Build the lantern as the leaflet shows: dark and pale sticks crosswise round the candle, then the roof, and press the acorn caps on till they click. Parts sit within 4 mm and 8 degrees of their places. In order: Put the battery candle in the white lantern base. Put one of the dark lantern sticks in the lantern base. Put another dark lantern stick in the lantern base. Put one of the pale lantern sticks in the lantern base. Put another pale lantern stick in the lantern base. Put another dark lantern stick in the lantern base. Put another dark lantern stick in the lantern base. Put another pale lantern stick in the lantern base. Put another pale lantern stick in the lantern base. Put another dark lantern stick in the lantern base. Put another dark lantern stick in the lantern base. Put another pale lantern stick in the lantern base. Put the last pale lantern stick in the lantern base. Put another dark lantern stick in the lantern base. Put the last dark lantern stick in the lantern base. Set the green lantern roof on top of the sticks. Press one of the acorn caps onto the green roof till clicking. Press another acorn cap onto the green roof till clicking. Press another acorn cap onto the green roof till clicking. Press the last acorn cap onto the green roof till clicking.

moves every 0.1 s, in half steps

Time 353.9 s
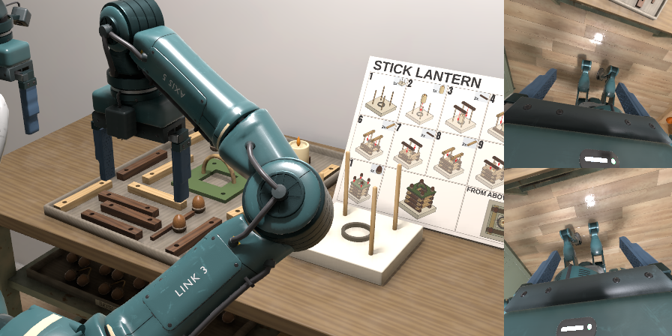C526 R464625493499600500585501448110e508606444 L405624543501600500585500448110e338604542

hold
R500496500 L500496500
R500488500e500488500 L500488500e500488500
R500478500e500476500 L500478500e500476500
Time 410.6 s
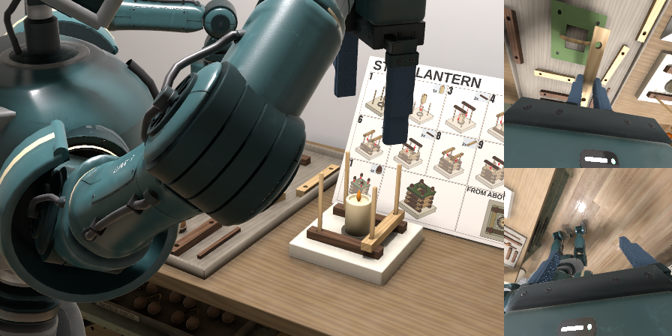C526 R525576432500600501526501404110e494556374 L487660621500600500582500442019e410600613

L580472432
L582476431498498500500
Re500500500 L580482430e582498507
L582484431500498498500
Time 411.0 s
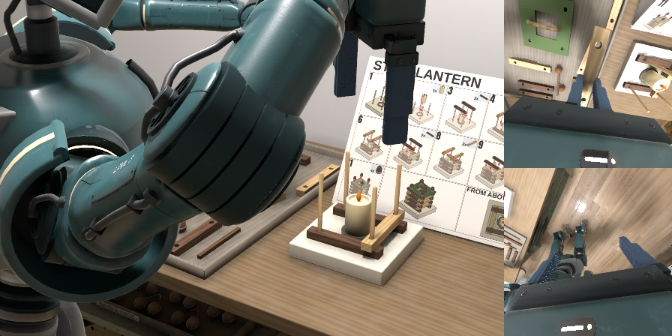C526 R525576432500600501526501404110e494556374 L504655606500600500582500443019e428601616

L582486433
L582490429500498500500
L582494429500496500500
L584498429
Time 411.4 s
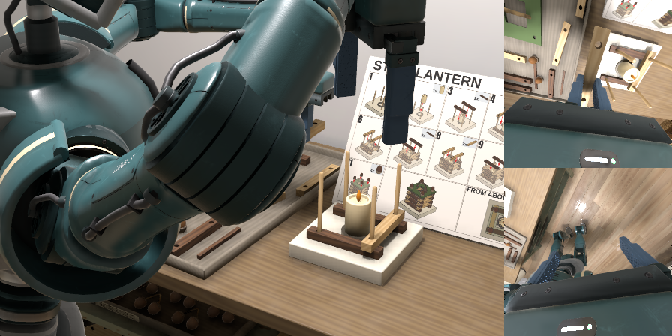C526 R525576432500600501526501404110e494556374 L522653591499600500584501445019e448601613

L582502431e594496470
L580506432500498498500
L565506445
L545508461
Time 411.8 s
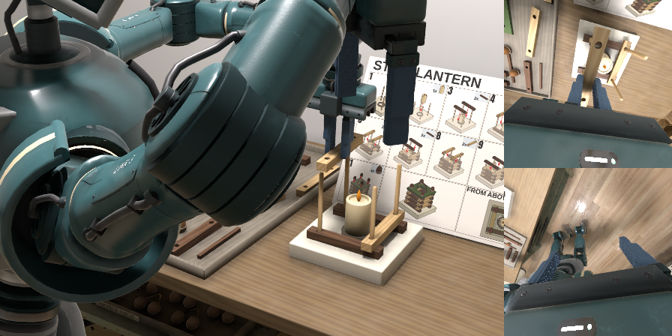C526 R525576432500600501526501404110e494556374 L536654579500600500584501446019e466601606

L525506479
hold
hold
hold
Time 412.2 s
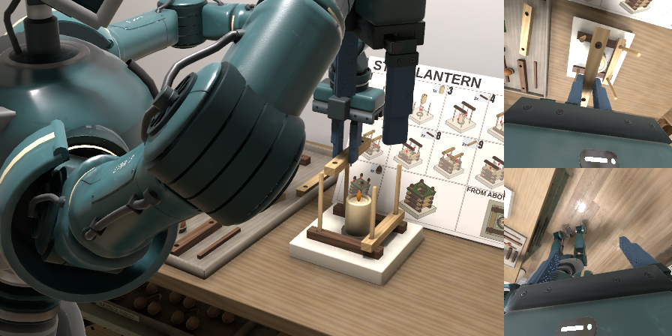C526 R525576432500600501526501404110e494556374 L539655576500600500584500446019e469602604

hold
L485502508
L472506517
L474506517
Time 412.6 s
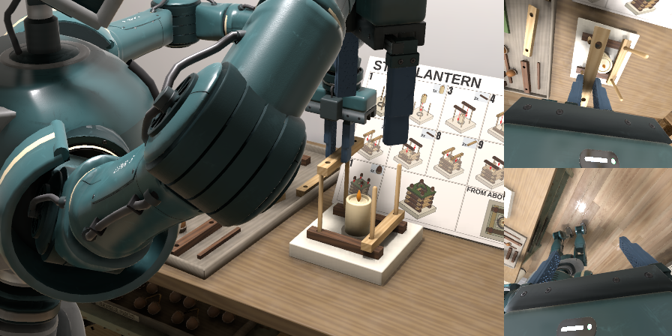C526 R525576432500600501526501404110e494556374 L535656578500600500584500446019e466602606

L485506510
L493508505
L496512502
L498516500
